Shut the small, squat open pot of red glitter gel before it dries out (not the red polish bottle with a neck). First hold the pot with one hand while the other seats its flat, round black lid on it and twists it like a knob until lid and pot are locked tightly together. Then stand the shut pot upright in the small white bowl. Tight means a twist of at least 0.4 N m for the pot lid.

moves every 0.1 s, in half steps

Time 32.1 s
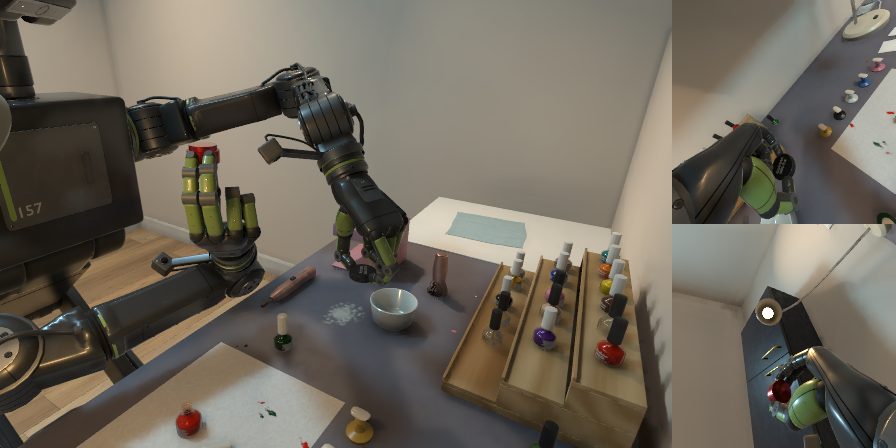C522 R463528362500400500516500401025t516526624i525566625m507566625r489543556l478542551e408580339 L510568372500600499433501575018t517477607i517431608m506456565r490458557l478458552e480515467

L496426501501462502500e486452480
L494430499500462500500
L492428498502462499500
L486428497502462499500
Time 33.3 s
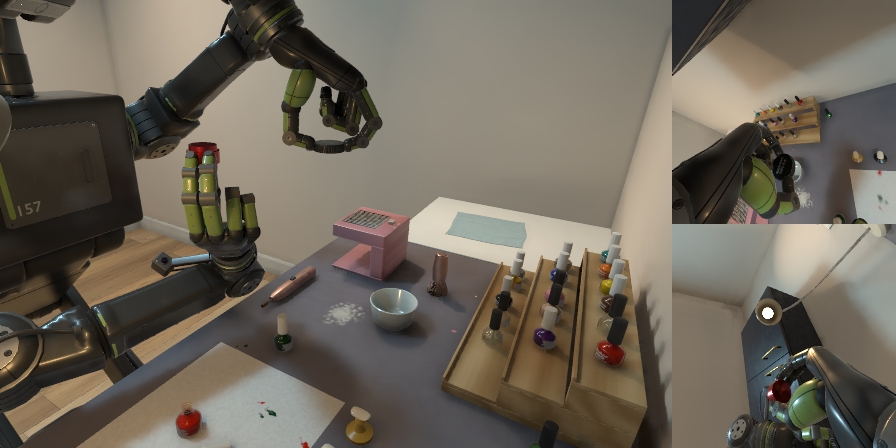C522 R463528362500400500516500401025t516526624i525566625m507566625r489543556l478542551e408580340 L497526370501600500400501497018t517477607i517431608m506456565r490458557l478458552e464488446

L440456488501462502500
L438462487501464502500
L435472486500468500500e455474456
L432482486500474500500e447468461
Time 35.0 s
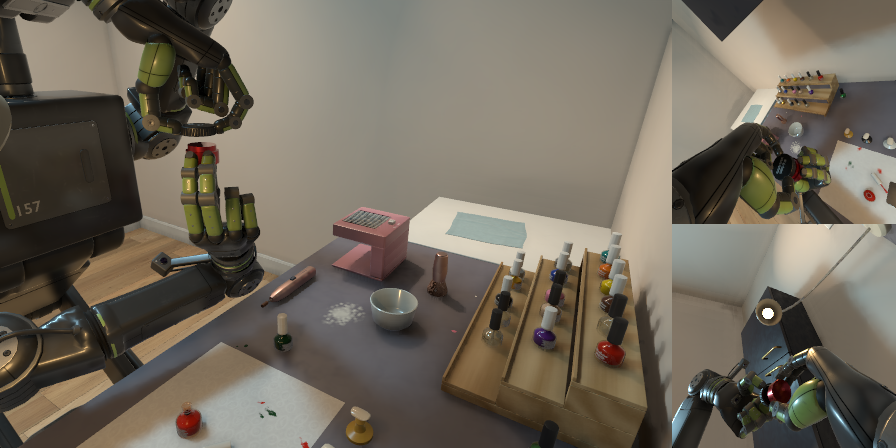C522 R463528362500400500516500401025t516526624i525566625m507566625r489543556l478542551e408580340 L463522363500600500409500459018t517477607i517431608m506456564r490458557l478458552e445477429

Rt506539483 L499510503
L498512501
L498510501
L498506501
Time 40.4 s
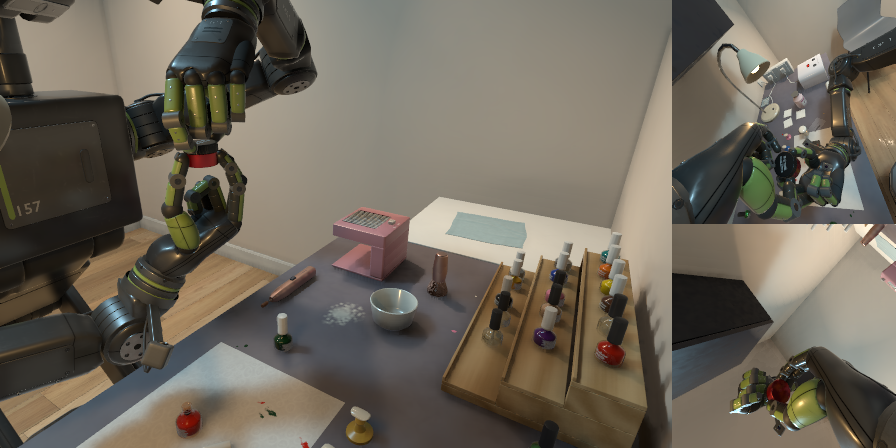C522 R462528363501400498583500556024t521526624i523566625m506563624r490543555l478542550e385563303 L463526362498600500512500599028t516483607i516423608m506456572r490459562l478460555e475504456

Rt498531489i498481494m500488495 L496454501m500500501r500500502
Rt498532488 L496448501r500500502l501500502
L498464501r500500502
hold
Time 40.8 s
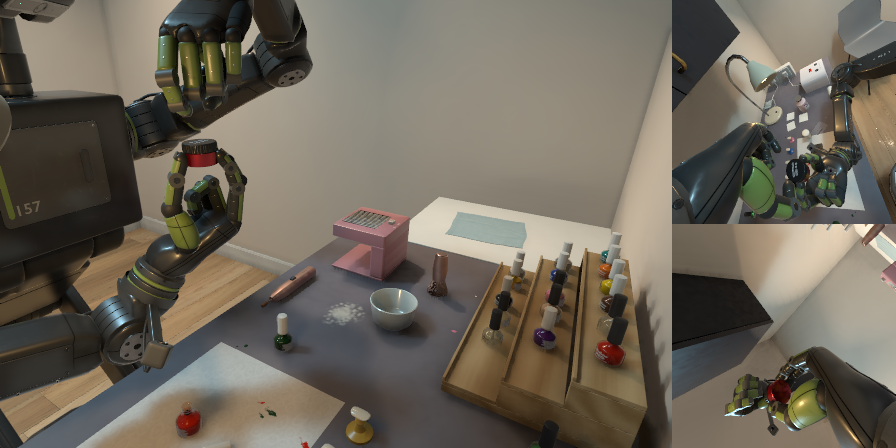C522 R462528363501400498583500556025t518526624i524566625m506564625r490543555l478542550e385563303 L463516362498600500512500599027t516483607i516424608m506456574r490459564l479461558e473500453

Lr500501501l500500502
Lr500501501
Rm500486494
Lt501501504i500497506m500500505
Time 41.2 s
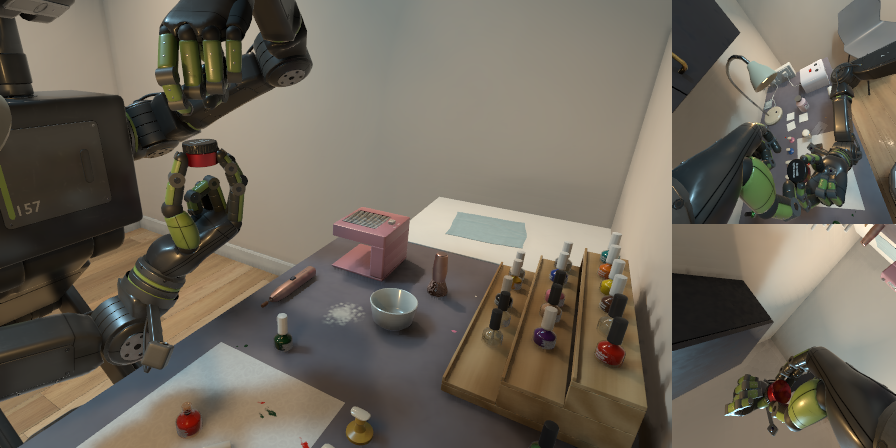C522 R462528363501400498583500556025t517526624i524566625m506565625r490543555l478542550e385563303 L463516362498600500512500599027t516483607i516424608m506456574r490460566l478461560e473500453

Lt502509512i501488514m499495522
Lt501519516i503478516m499472544
Lt497526512i505477510m500448544
Lt499520505i506484503m501447528
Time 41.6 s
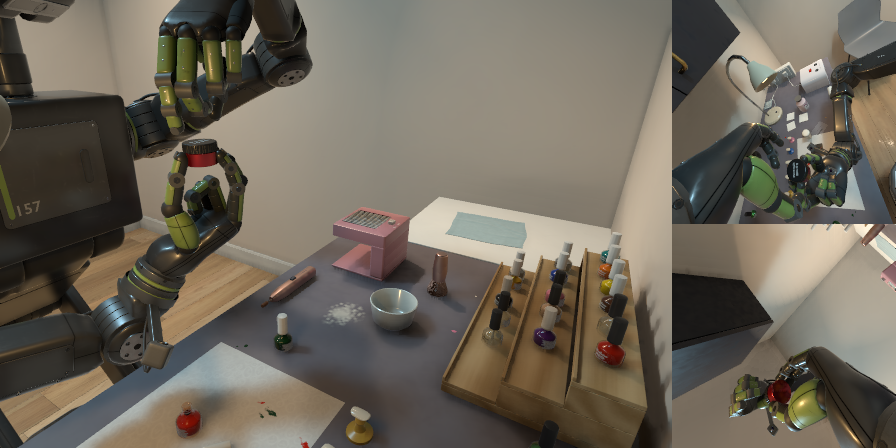C522 R462528363501400498583500556025t517526624i524566625m506565625r490543555l478542550e385563303 L463516362498600500512500599068t517500623i519402624m505433617r490460566l478461560e473500453

Lt499511500i505493500m502462508
Rt500532488 Lt499504499m501482501
Lm500492500
hold
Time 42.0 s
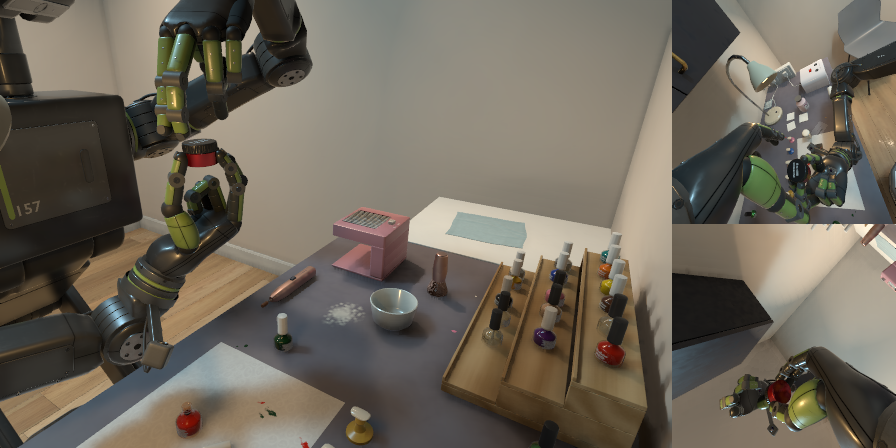C522 R462528363501400498583500556025t516526624i524566625m506565625r490543555l478542550e385563303 L463516362498600500512500599096t515512623i523394624m506394626r490460566l478461560e473500453

Rt501533487i497481493 Lt500490501i500505501m500505499
Rt502534487m500484493 L498498501500494500500t500484501i500512501m500512499
Rt502535486 L498500501500484500500t500485501i500513501m500511500
Ri497480493 L497500502500476500500t500488500i500511500m500513500
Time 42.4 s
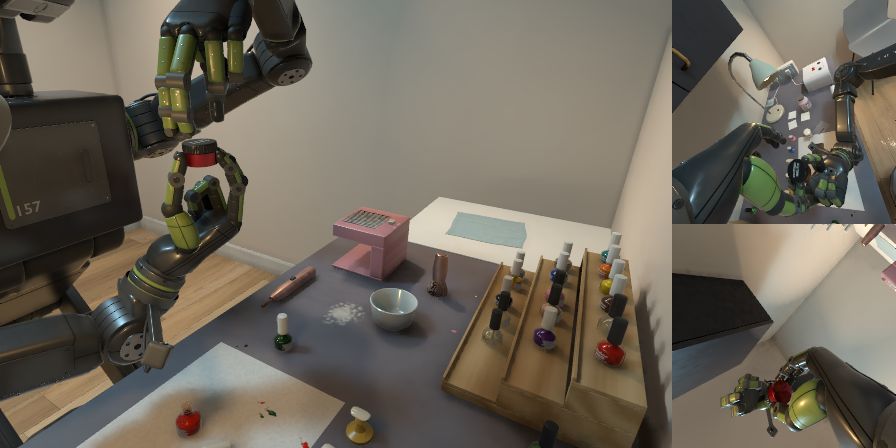C522 R462528363501400498583500556025t515526624i524565625m506565625r490543555l478542550e385563303 L463516362498600500507500600078t515498624i523406626m506404625r490460566l478461560e473499454

Rt503536485 L497500502500470500500t500487500i500511500m500513501e489478512
Rt504537485i496480492m499482492 L498500501502464499500t500493500i500510500m500512500
Rt504537484i496480492 L498500501501462497500t500494500i500511500m500511500
Rt505538484i496479492 L496500501499464498500t500497500i500504500m500505500
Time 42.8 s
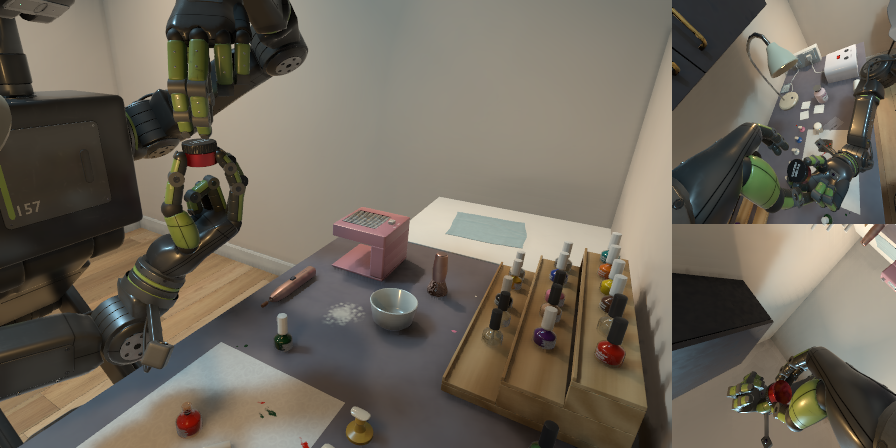C522 R462528363501400499583500556025t514526624i524565625m506566625r490543555l478542550e385563303 L463517362499600501481499598054t515488624i523418626m506418625r490460566l478461560e471495457

L497500502500464500500i500504500m500504500
L498500501500464500500t500499500
L497500499499464498500t500495499i500504499m500504499r500500498l500500498
L497500499499462498500t500498500i500501500m500502500r500500501l501500500e478470496
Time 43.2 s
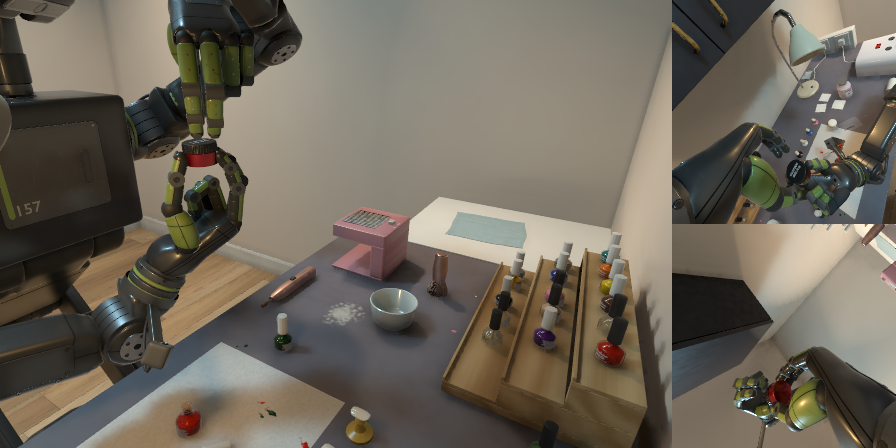C522 R462528363501400499583500556025t514526624i523565625m506566625r490543555l478542550e385563303 L463517362499600500456500590047t515484624i523422626m506422625r490460566l478461559e468490457

L497500502500462500500t500499500m500499500r500500501
L497500502500464500500t500502500m500498500r500500501l500500501
L498500501502464499500m500499500
L498500501502464499500t500501500
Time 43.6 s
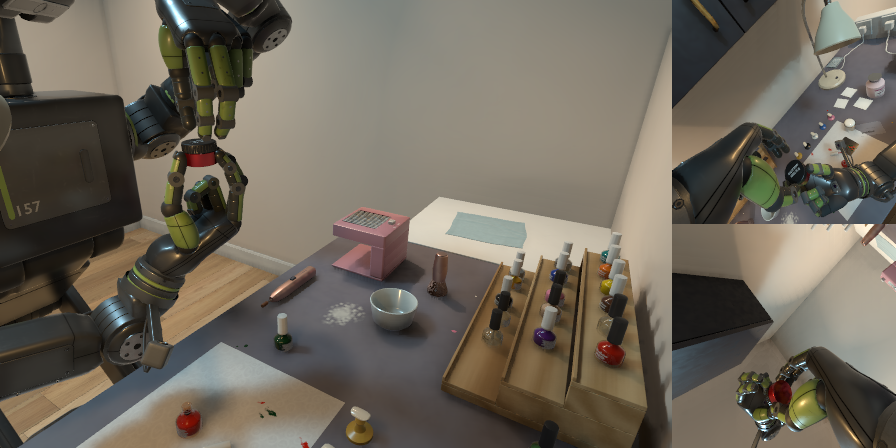C522 R462528363501400499583500556025t514526624i523565625m506566625r490543555l478542550e385563303 L463518362500600500433500574047t515484624i523422626m506422625r490460566l479461560e463485455

L497500502499466498500
Rt506539484m499481492 L498498501499474498500
L498498501500482500500
L498500501500490500500
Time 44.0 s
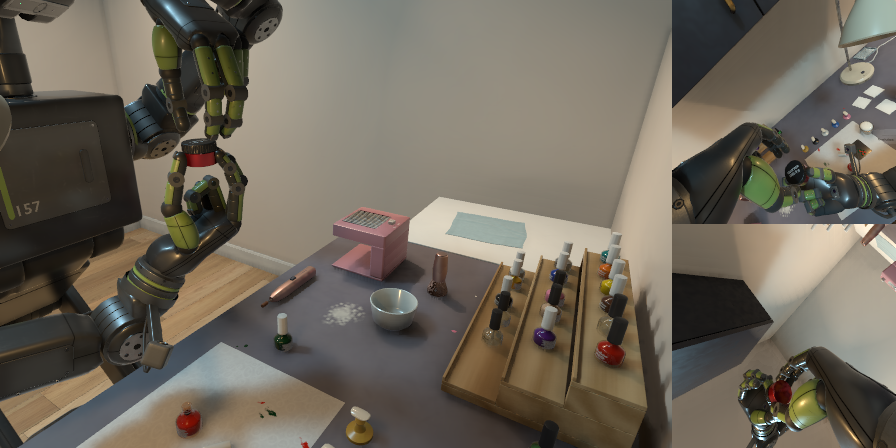C522 R462528363501400498583500556025t515526624i523565625m506565625r490543555l478542550e385563303 L463518362500600499419501559047t515484624i523422626m506422625r490460566l478461560e460481452

hold
hold
L497496502502500499500
hold
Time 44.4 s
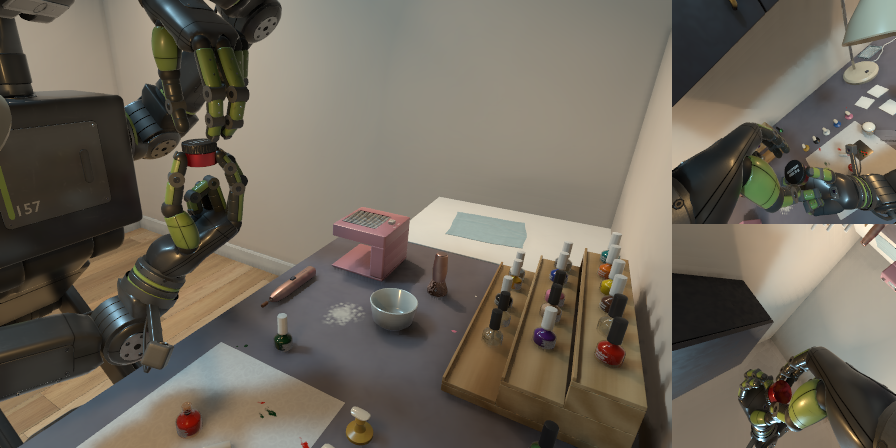C522 R462528363501400498583500556025t515526624i523565625m506565625r490543555l478542550e385563303 L463518362501600500418501557047t515484624i523422626m506422625r490460566l478461560e459481452

L498498501500500500500
L498500501
L496510501504500499500
L493518500509500499500e494496487
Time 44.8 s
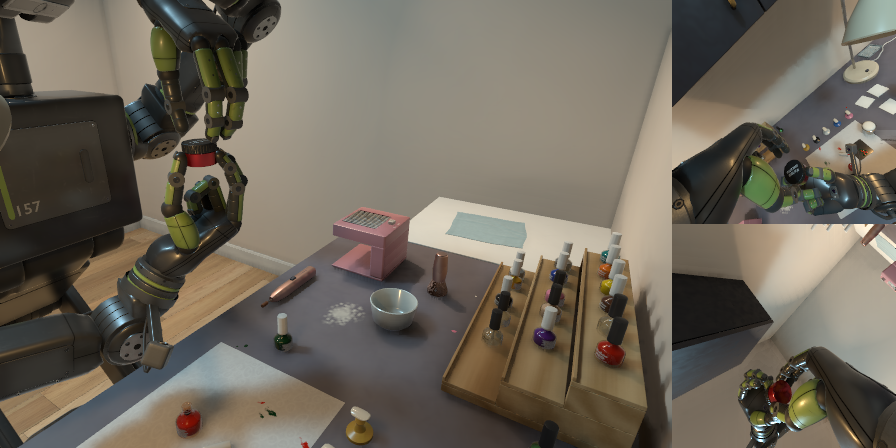C522 R462528363501400498583500556025t515526624i523565625m506565625r490543555l478542550e385563303 L463518362501600500418500557047t515484624i523422626m506422625r490460566l478461560e459481451

L493518500
L496514501
L499510503
L499506503
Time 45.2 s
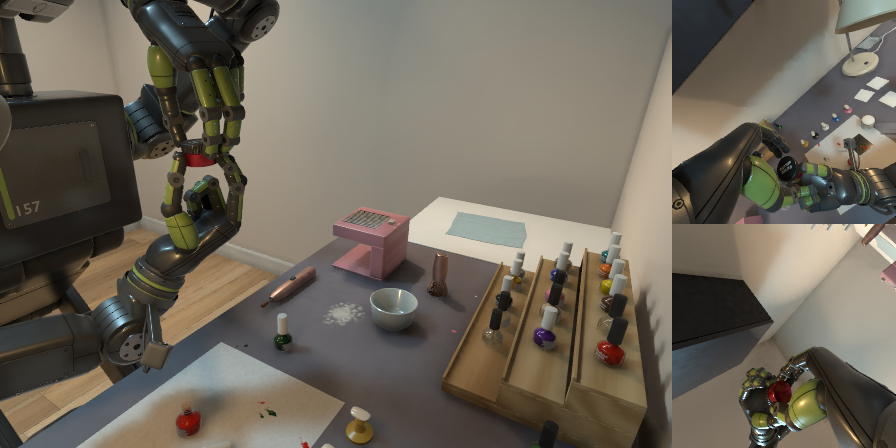C522 R462528363501400498583500556025t515526624i523565625m506565625r490543555l478542550e385563303 L462523362501600504418499557047t515484624i523422626m506422625r490460566l478461560e459481450

hold
hold
Lt500495500i500506500m500505500
hold
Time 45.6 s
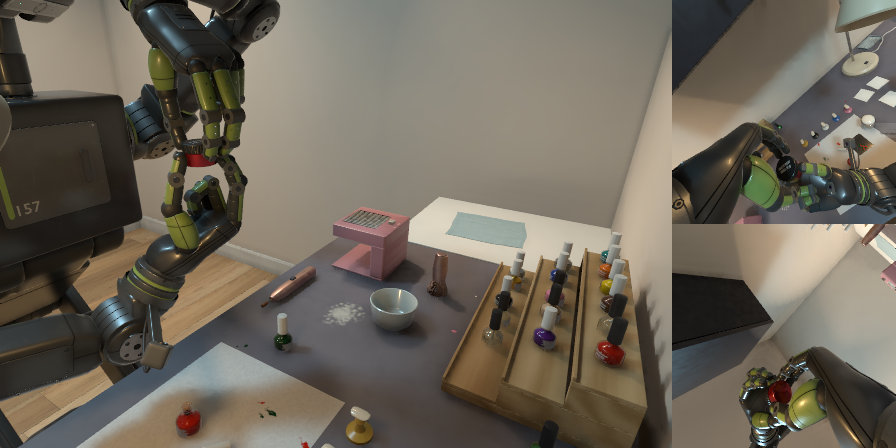C522 R462528363501400498583500556025t515526624i523565625m506565625r490543555l478542550e385563303 L462523362501600504418499557042t515482624i523425626m506425625r490460566l478461560e459481450

Lt500495500i500506500m500505500
Lt500496500i500506500m500505500
Lt500496500i500506500m500505500
Lt500496500i500506500m500505500
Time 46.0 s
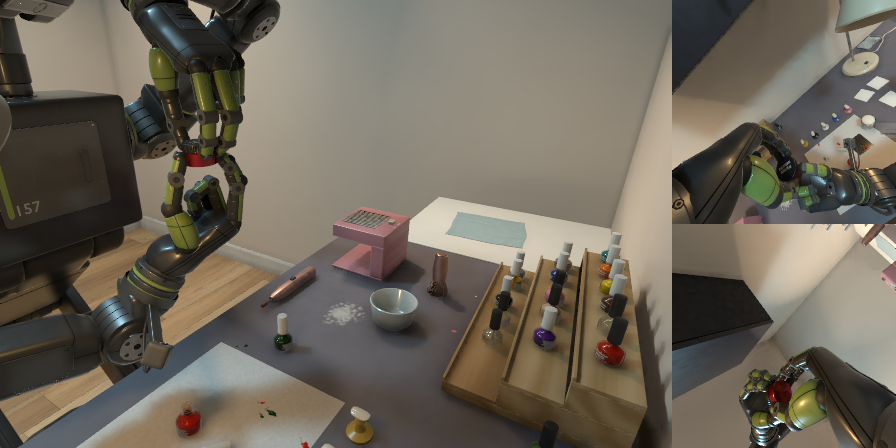C522 R462528363501400499583500556025t515526624i523565625m506565625r490543555l478542550e385563303 L462523362501600504418499557032t515478624i524431626m506431626r490460566l478461560e459481450

Lt500499500i500501499m500502500
Lt501486497i499509498m500506498r500500499l501500499
Lt503471491i498516495m500513495r500500497l501500497
Lt504460484i497522493m499519492
Lt504462484i497522492r500500497
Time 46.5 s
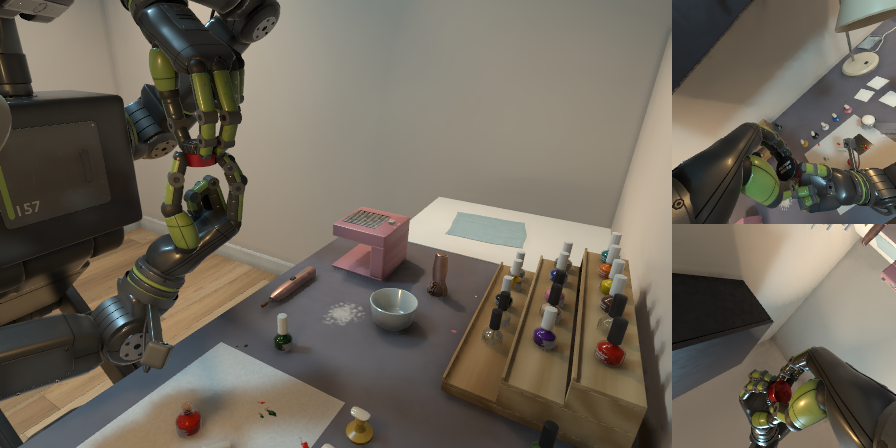C522 R462528363501400498583500556025t515526624i523565625m506565625r490543555l478542550e385563303 L462523362501600504418499557028t515475624i524432626m506432625r490460564l479461557e459481450

Lt505462484i497524492m499520492r500500497l501500497
Lm500520491
Lr500500497
Lr500500497l500500498
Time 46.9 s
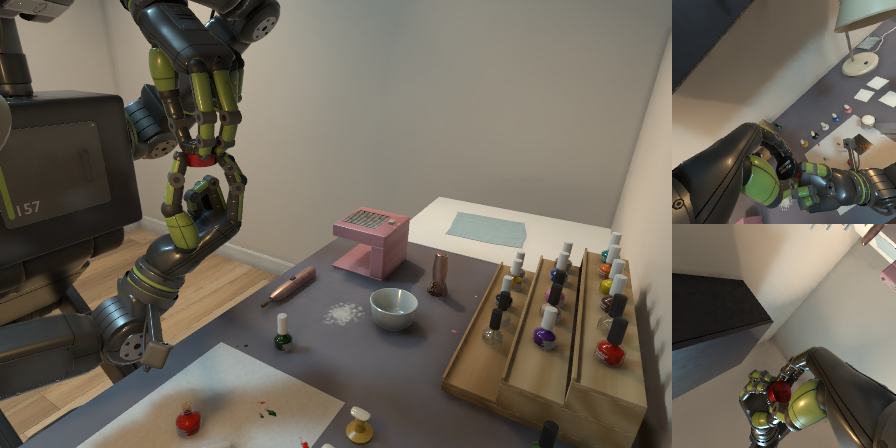C522 R462528363501400498582500557025t516525624i523565625m505565625r490543555l478542550e385563303 L462523362501600504418499557027t515475624i524433626m506432625r490460561l479461555e459481450

Rt503540483m500483492 L498498501500502500500
L499498503500514500500
L499498503500528500500r500499498l500499498
L501498504501538502500
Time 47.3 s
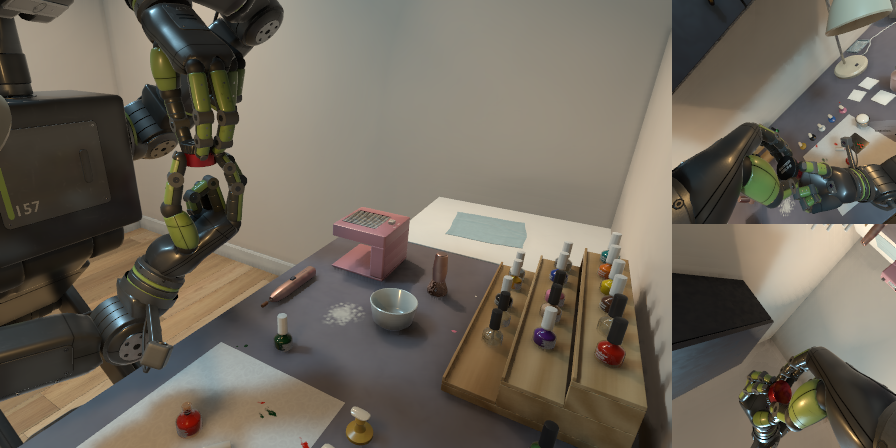C522 R462528363501400498583500556025t515526624i523565625m506565625r490543555l478542550e385563303 L462523362501600504425499566027t516475624i524433626m506433625r490460558l479460553e461483452

L499498503501542502500
L499498503501544502500m499518492r499499499l500499499
L499496503499544503500e522526519
L501496502498540501500t500461483r500498499
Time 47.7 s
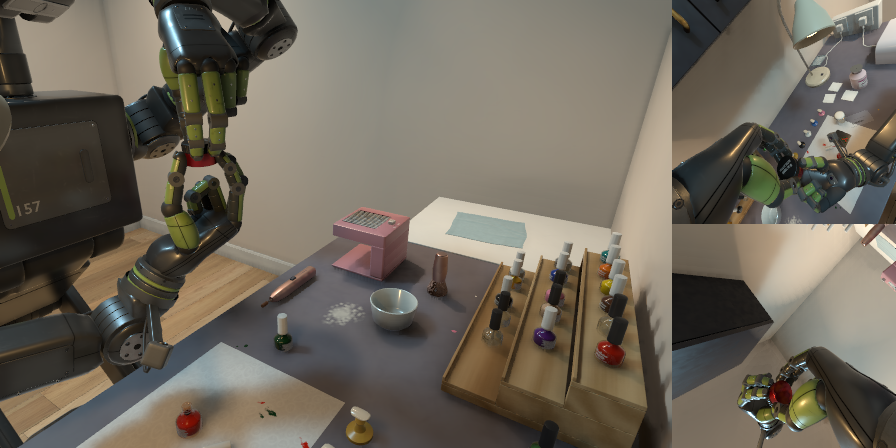C522 R462528363501400498583500556025t513526624i523565625m506566625r490543555l478542550e385563303 L462523363501600504449497586027t519475624i524433626m506434625r490459557l478459551e466489455

L501498502500534500500
Rt508539483m499481491 L498498501500520500500
L498498501500508500500
hold
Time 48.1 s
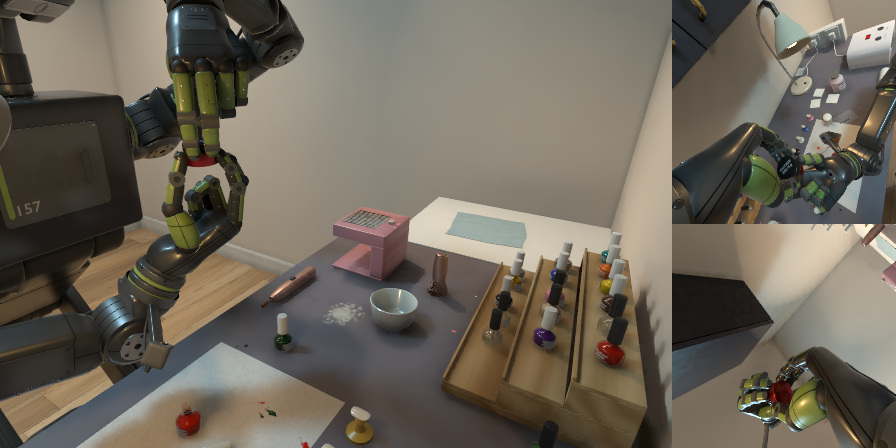C522 R463528363501400498583500556025t513526624i523565625m505566625r490543555l478542550e385563303 L463523363501600504464497593027t519475624i524433626m505434625r490457556l478459551e469492457

Lt498461483m500516493l500499500
L500498500500502500500
L501498502500512500500
L501498502500522500500
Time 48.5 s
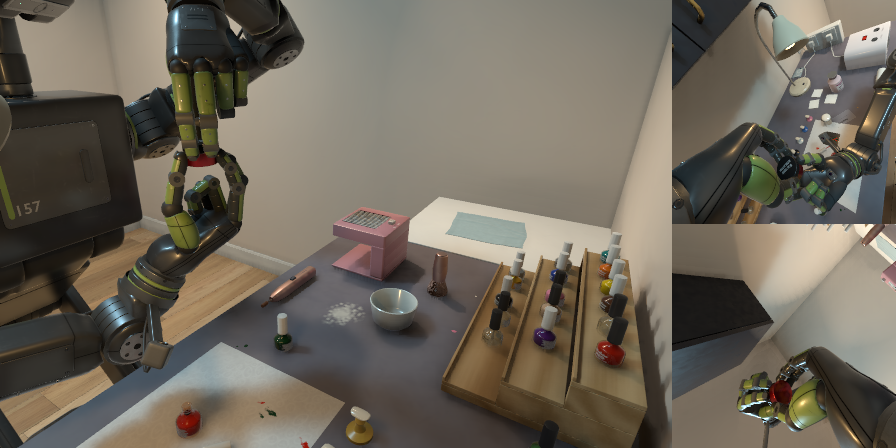C522 R462528363501400498583500556025t514526624i523565625m505566625r490543555l478542550e385563303 L463523363501600504467497595027t518475624i524433626m505434625r490457556l478458551e469493457

L501498502501526502500
L501496502501526502500
L499496503500518500500t498462483
hold
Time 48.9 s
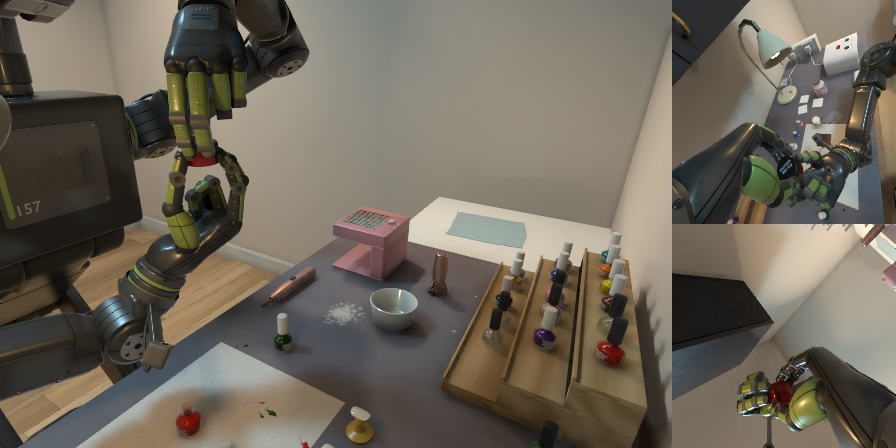C522 R463528363501400498583500556025t513526624i523565625m505566625r490543555l478542550e385563303 L463523363501600504484496599027t518475624i524433626m505434625r490457556l478458551e472496456

hold
L500498500
L500498500500504500500
Rt509539483 L501498502500518500500t497462483
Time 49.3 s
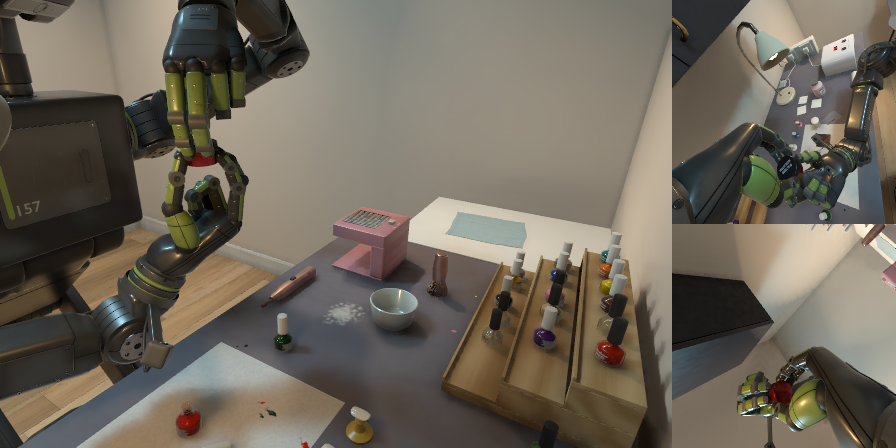C522 R463528363501400498583500556025t513526624i523565625m505566625r490543555l478542550e385563303 L462523363502600504487496599027t518475624i524433626m505434625r490457556l478458551e472496456

L501498502501530502500
L501498502501524502500
Le500502500
Lt495462484
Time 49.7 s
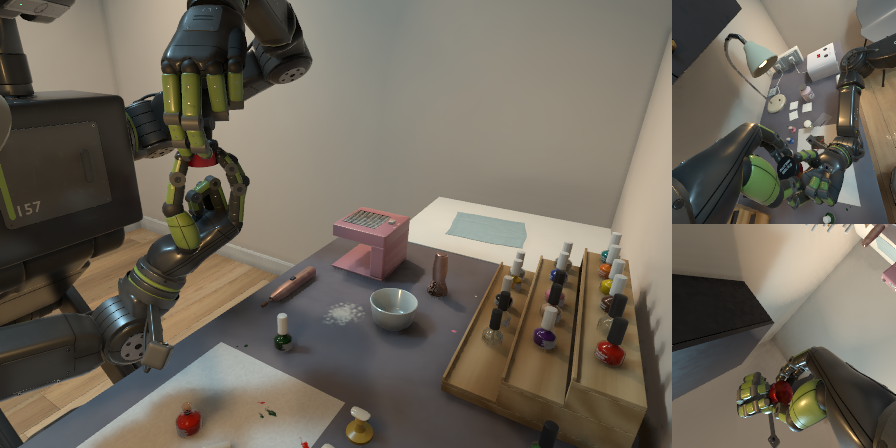C522 R463528363501400498583500556025t512526624i523565625m505566625r490543555l478542550e385563303 L463523363501600504499496600026t518475624i524433626m505434625r490457556l478458551e473499455

hold
Rt511539483 L501496502500498500500
L501498502499486498500
L500498500499472498500
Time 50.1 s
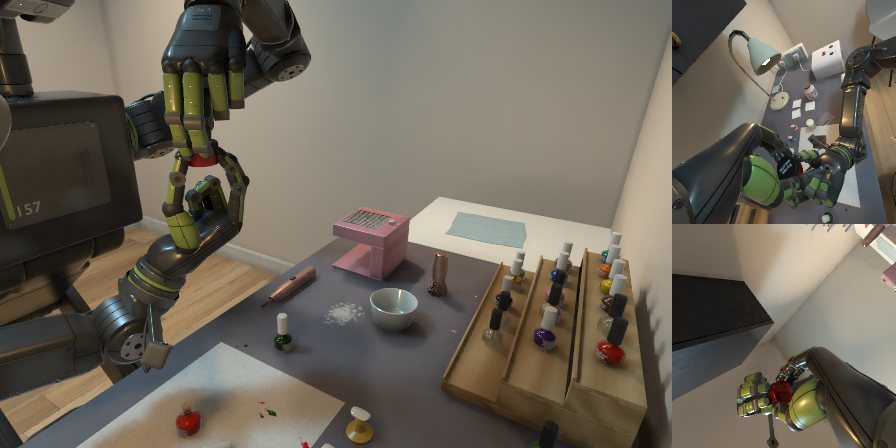C522 R463528363501400498583500556025t513526624i523565625m505566625r490543555l478542550e385563303 L463523363501600504492496600027t517475624i524433626m505434625r490457556l478458551e472498456

L498496501499464498500
L498496501499466498500t498471490i498518494m500513495
L501496502499478498500t500490498i499506499m500505499
Lt502501500i499498500m500499500
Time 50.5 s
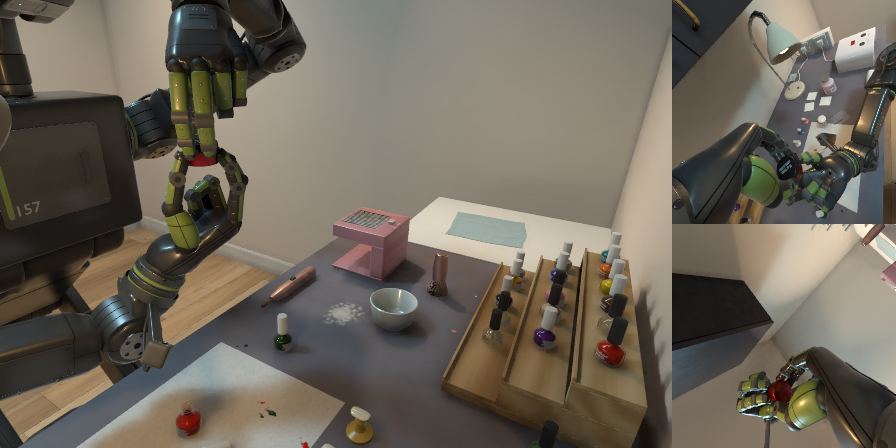C522 R462528363501400499583500556025t516526624i523566625m505566625r490543555l478542550e385563303 L462523363501600503473497596027t515476624i525433626m505433625r490457556l478458551e470494457

Lt502503500i499496500m500497500
Lt500504499i499495499m500496499
Rt503536485m501485494 Lt499509499i500491499m500490499r500500503l501502502
Rt501534487i498480493m501487495 Lt498506500i499492499m501491500r500501504l500501503
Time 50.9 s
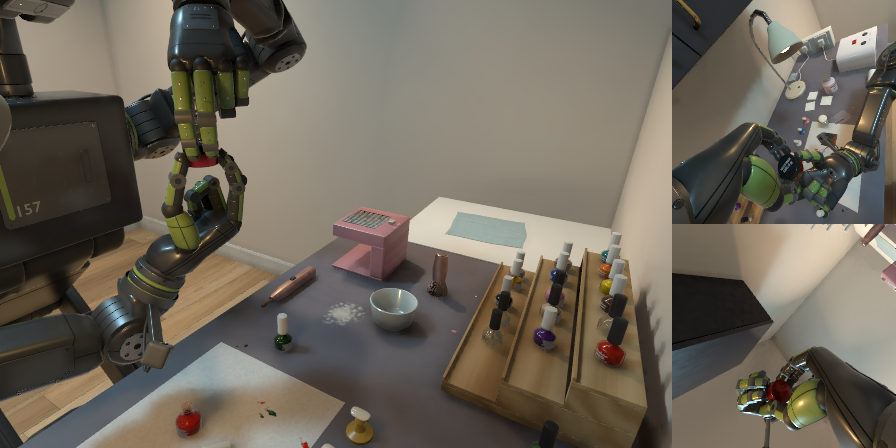C522 R462528363501400498583500556024t521526624i523566625m505563624r490543555l478542550e385563303 L463523363501600503472497596038t517480624i524426626m505428625r490457557l478458551e470494457

Rt500535486 Li500496500m501496501r500502507l501502506
L498498501500498500500t499500501i500501500r499501504l500501503
Rt499536485i498479492 L496496501500484500500r499500504
L496494501500470500500t500499500r500500502l500500502
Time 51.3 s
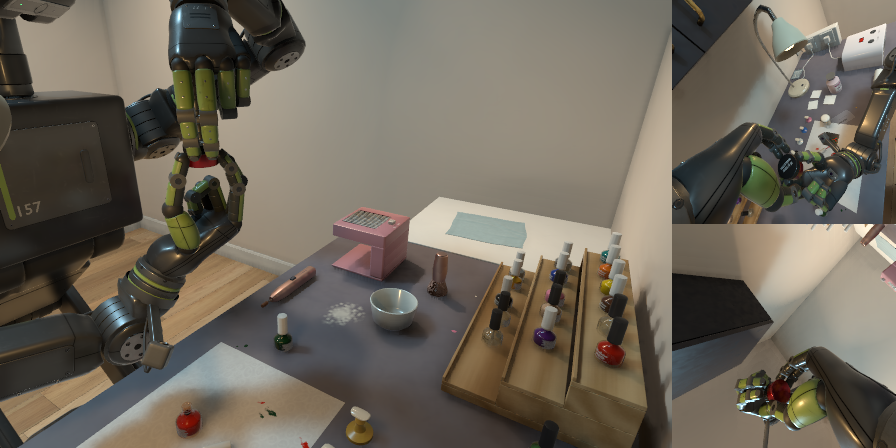C522 R462528363501400499583500556024t520526624i524566625m506564624r490543555l478542550e385563303 L463523363501600503468497595046t515484624i524423625m506424626r490459563l478460556e469493457

Rt499538484i497478492m500486494 L496490501501458497500r500500502e473462492
L496490501501452497500r500500502e468458488
Rt501539483i496478491m499484493 L494490499499450498500l500500502e469462483
R498498501 L496492501499450498500r500501501e470466477
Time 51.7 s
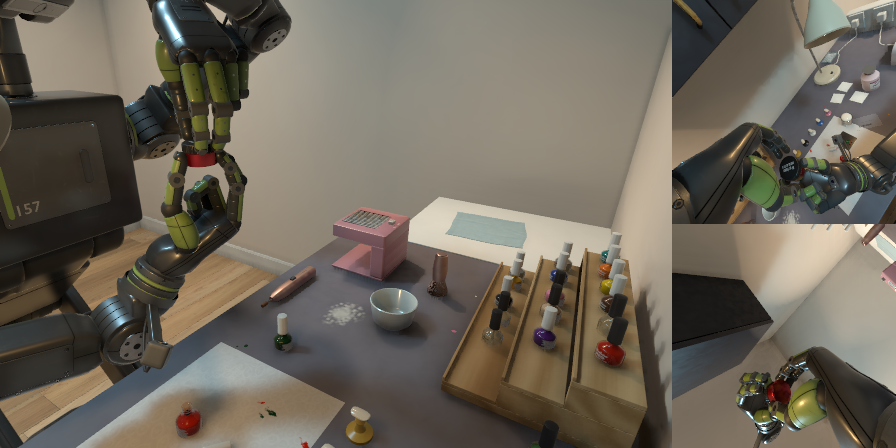C522 R462528363500400498583500556024t517526624i524566625m506565625r490543555l478542550e385563303 L462521362501600503434498575044t515483624i524423625m506424626r490459565l478460559e464485454

L497492499501454497500r500501501e470470477
L497492499501462497500l501501501
L497494502500478500500
hold
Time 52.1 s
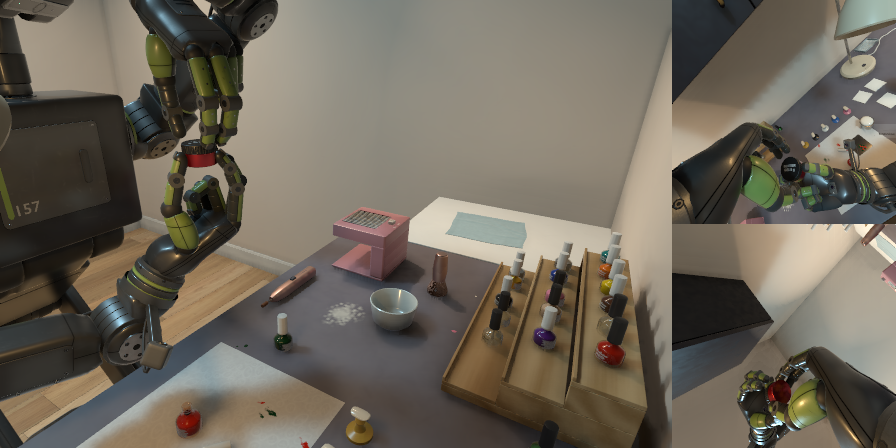C522 R462528363501400498583500556024t517526624i524566625m505565625r490543555l478542550e385563303 L462520362501600504419499558044t515483624i524423625m506424626r490460566l479461560e458480450

hold
hold
L500510500
Rt501539483 L501518497
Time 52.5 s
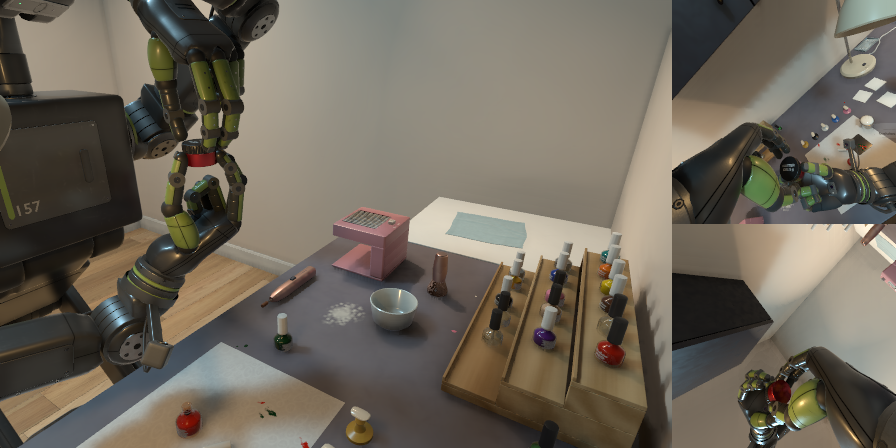C522 R462528363501400498583500556024t517526624i524566625m505565625r490543555l478542550e385563303 L462522362501600504419498559044t515483624i524423625m506424626r490460566l479461560e459481450

L502516499
L500506500
hold
L497498502
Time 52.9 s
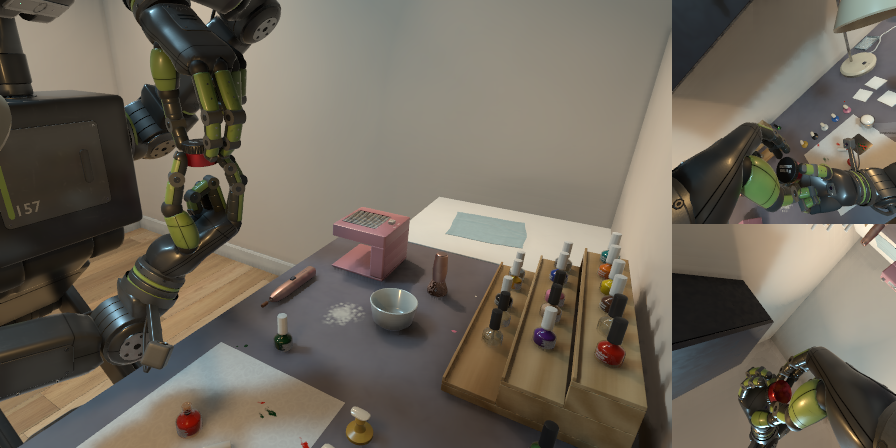C522 R462528363501400498583500556024t515526624i524565625m505565625r490543555l478542550e385563303 L463523362501600504419498559044t515483624i524423625m506424626r490460566l479461560e459481450

Lt500495500i500505500m500506500
hold
Li500505500m500506500
Lt499496500i500505500m500506500
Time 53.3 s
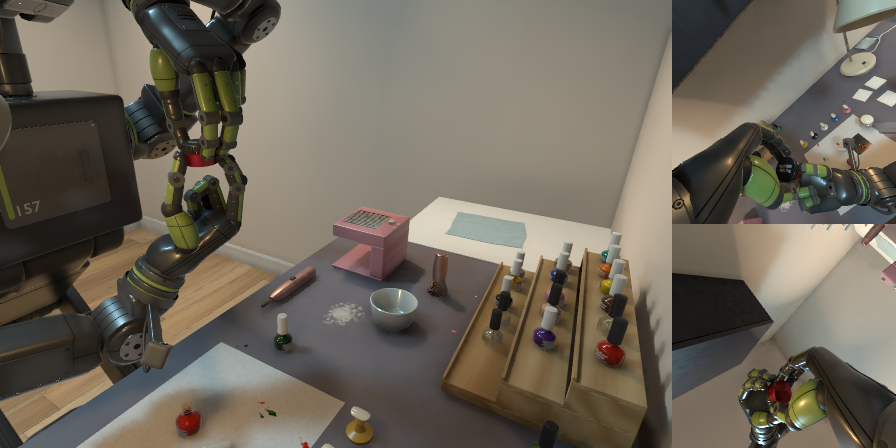C522 R462528363501400498583500556024t515526624i524565625m505565625r490543555l478542550e385563303 L462523362501600504419498559035t516479624i524429625m506430626r490460566l479461560e459481450

Li500505500m500506500
Lt500501500i500505500m500501499
Li500505500
Lt500498500i500501500m500503499
